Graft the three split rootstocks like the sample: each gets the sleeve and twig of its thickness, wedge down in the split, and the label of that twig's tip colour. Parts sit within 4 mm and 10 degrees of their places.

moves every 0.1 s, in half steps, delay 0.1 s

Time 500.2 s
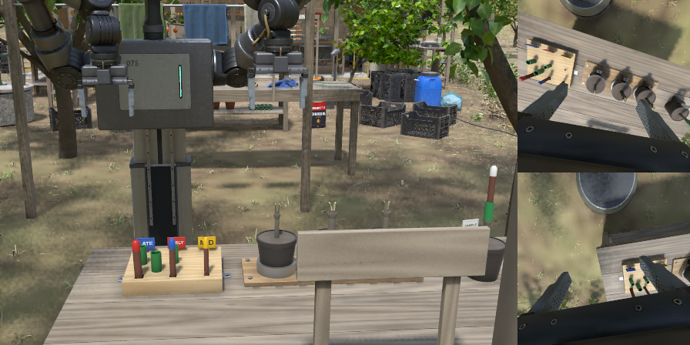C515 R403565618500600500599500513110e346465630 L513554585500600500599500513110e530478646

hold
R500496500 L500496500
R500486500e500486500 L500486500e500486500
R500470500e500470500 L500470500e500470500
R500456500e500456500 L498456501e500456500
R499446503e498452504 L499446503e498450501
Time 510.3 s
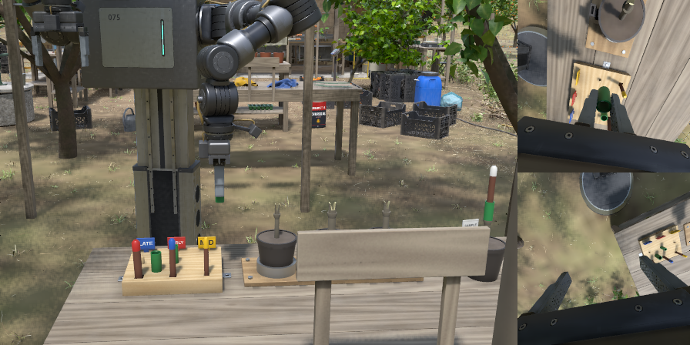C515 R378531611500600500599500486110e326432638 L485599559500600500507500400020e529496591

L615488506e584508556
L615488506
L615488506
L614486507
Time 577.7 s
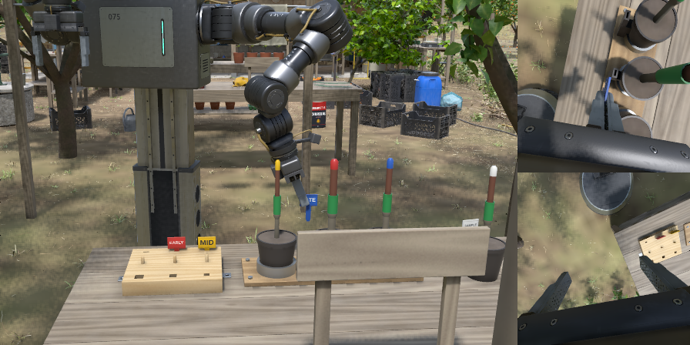C515 R378531611500600500599500486110e327431637 L537613582537593502506500400002e549508606

L619498508e568512582
L616498503
Re501498502 L612502501e544514564
L604508492e529512546
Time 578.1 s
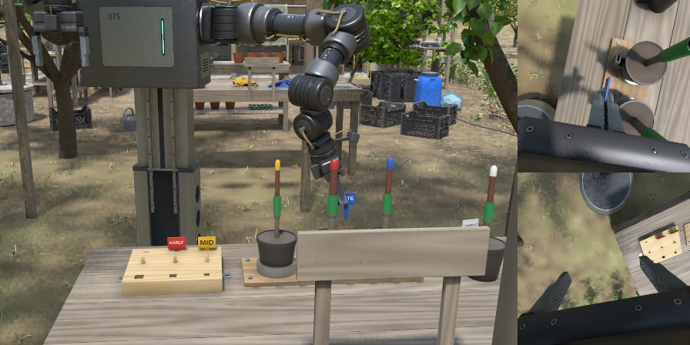C515 R378531611500600500599500486110e327431637 L560613583537593502507500400002e561510621

L575514482
L541518475
L513512479
L500504490500500500500
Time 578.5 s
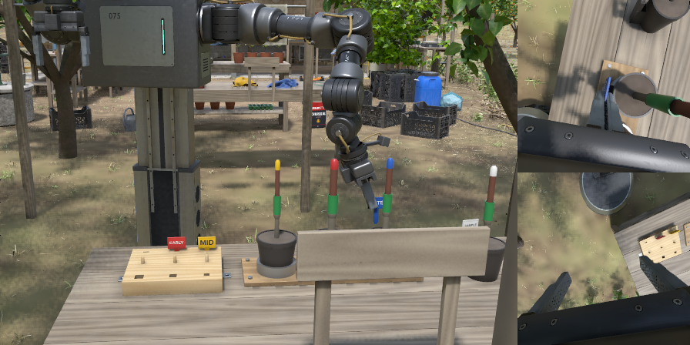C515 R378531611500600500599500486110e327431637 L574616580538593502506500400002e562512622

hold
hold
hold
hold
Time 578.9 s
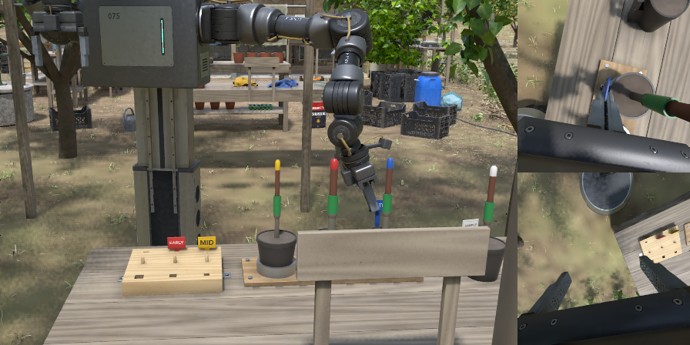C515 R378531611500600500599500486110e327431637 L574616579538593502506500400002e561512621

hold
L500500500
L502502499
L503506501
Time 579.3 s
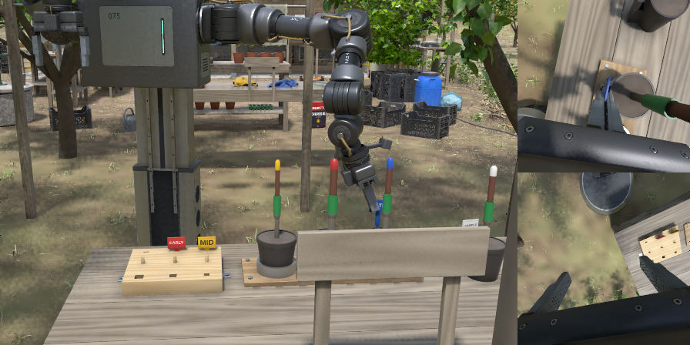C515 R378532611500600500599500486110e327431637 L574616579537593502506500400002e561512621

L503510501
L500512500
L499512498
L497512499
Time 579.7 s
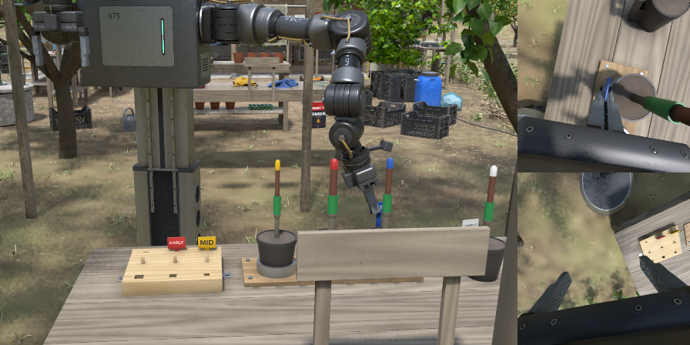C515 R378531611500600500599500486110e327431637 L574618579538593502507500400002e561513621

L498510501
L500510500
L500512500e501518504
L500512500e501518504
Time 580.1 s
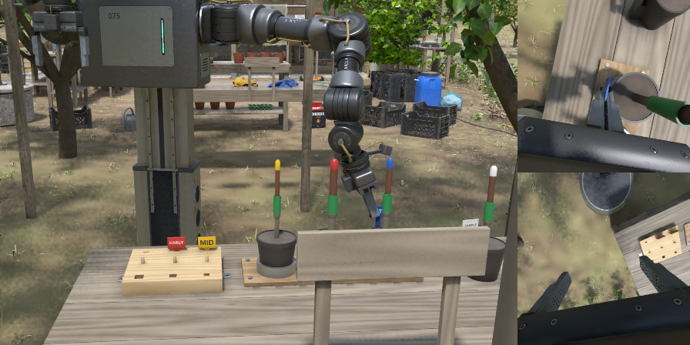C515 R378531611500600500599500486110e327431637 L574621579538593502506500400002e560515620

L501512502e498510497
L500512500e495504493
L500512500e495506493
L500508500e497506499
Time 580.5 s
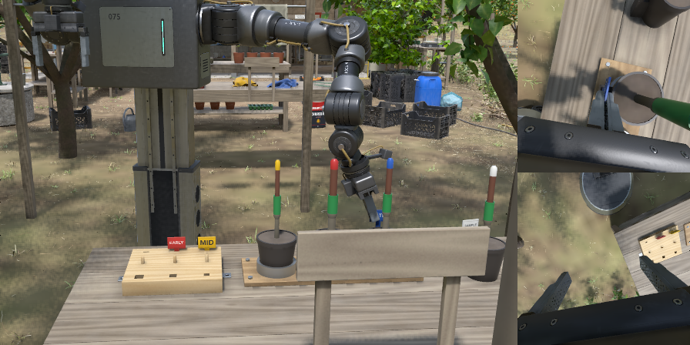C515 R378531611500600500599500486110e327431637 L574623579538593502507500400002e560516620

hold
hold
hold
hold
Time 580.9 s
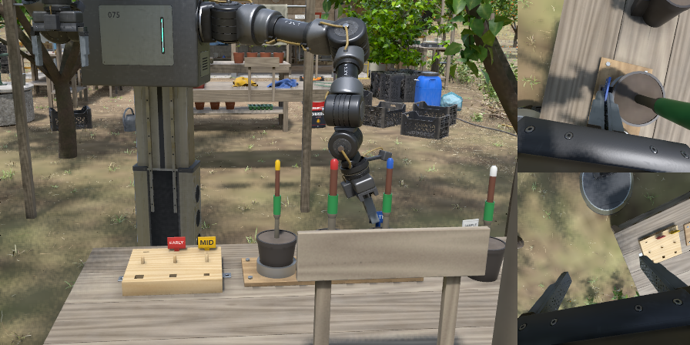C515 R378532611500600500599500486110e327431637 L574624579538593502507500400002e560517620

L500500500
hold
hold
hold
L500500500500500500527
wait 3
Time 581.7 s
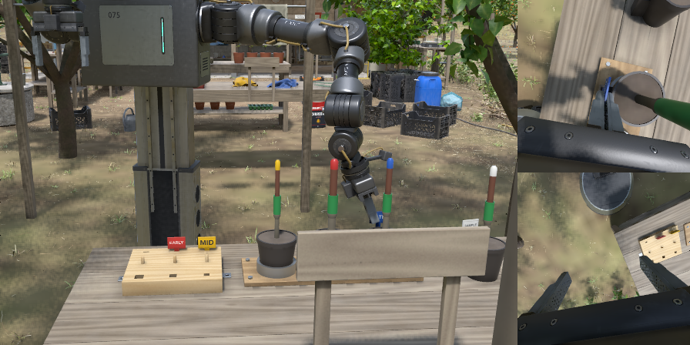C515 R378531611500600500599500486110e327431637 L574624579538593502507500400012e560517620

L500500500
hold
hold
hold
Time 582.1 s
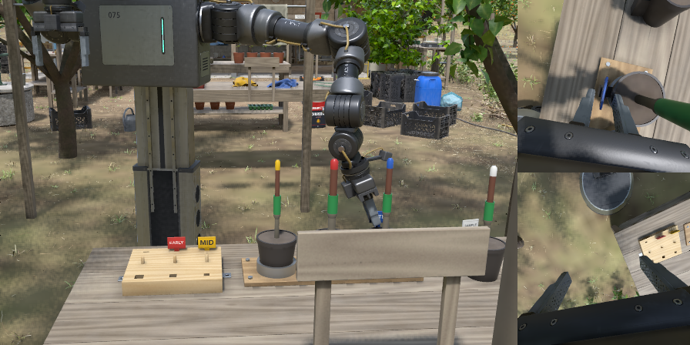C515 R378531611500600500599500486110e327431637 L574624579538593502507500400029e560517620

L489478505
L473456511
L443446512
L414452513
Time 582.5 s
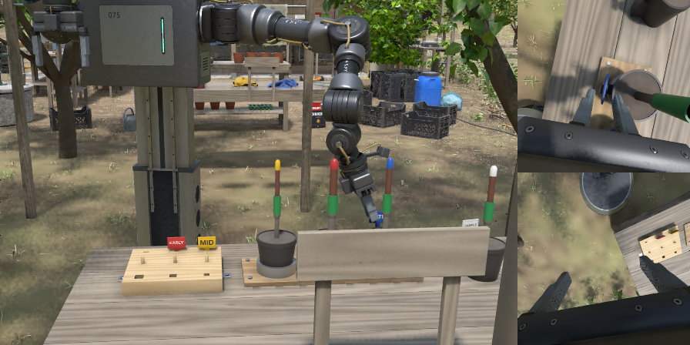C515 R378531611500600500599500486110e327431637 L572620580537593502507500400029e561515621

L391468511
L384484507
L379500503e448500431
L379506503e436492420
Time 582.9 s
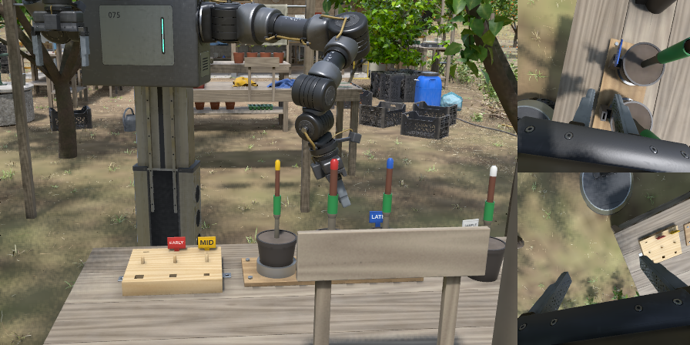C515 R378531611500600500599500486110e327431637 L550613582538593502506499400029e556513614

L379508503e422492415
L377510501e418496418
L376512500e406498419
L377512497498500501500e396498423
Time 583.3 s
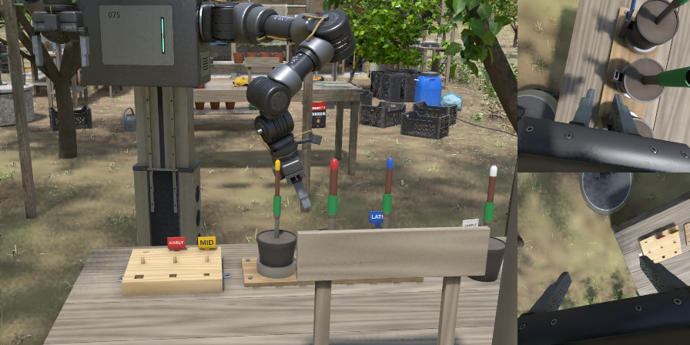C515 R378531611500600500599500486110e327431637 L525615583538593502506500400029e539512597

L380512495e397510435
L381514492e389510440
L381516492e381508446
L382516491e379506454
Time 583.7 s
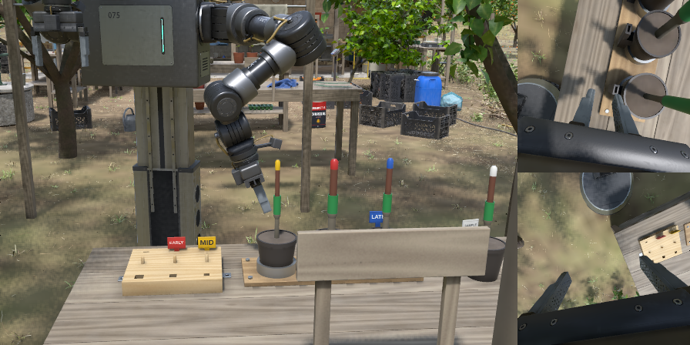C515 R378531611500600500599500486110e327431637 L501617581538593501506499400029e516514584

L381516489
L382518486
L382520486e378512481
L382520486e373508488
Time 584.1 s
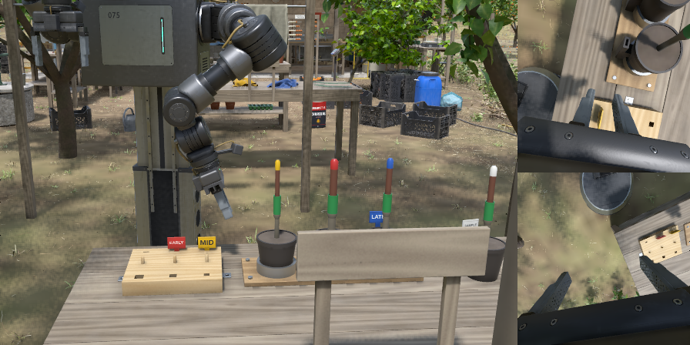C515 R378531611500600500599500486110e327431637 L477621579538593501507499400029e492517579

L384522487498500501500e380516498
L389526486
L410530489
L437530492
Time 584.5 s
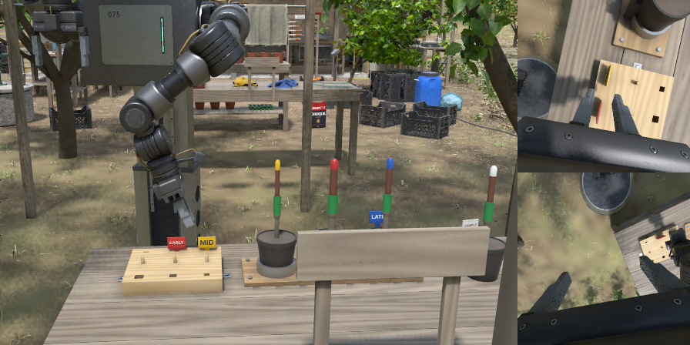C515 R378531611500600500599500486110e327431637 L455626576537593501507499400029e471522579

L469520497
L489508498
hold
hold
